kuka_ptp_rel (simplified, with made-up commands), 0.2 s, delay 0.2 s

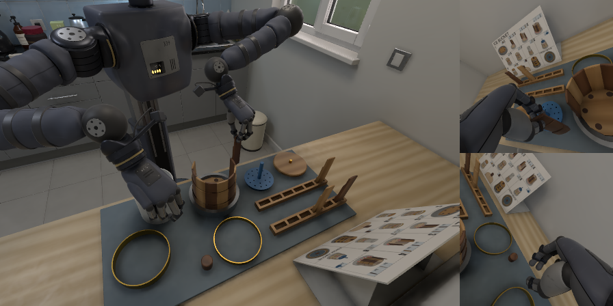R joints 71 69 -73 119 59 -65 44, 520 -273 1101, 0 0 -100, 99 17 0, 18, tips 15 31 125, 24 63 126, 6 64 125, -10 40 66, -21 40 59. L joints 104 25 -112 130 53 -86 118, 438 56 1087, 3 0 -100, -99 -12 -3, 3, tips 15 -37 125, 24 -53 126, 6 -55 126, -10 -42 56, -22 -41 51. Torso joints 819. Base. Camera 802 -388 1530, -50 55 -67, 72 70 5

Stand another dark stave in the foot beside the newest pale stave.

R: PTP_REL {A1 -0.09, A2 -0.01, A3 -0.05, A4 0.00, A5 -0.12, A6 0.09, A7 0.06}
L: PTP_REL {A1 -2.03, A2 -9.30, A3 2.04, A4 -3.96, A5 2.07, A6 -3.68, A7 4.24}
L: GRIP(0.0)
SET_torso({t1 0.9})
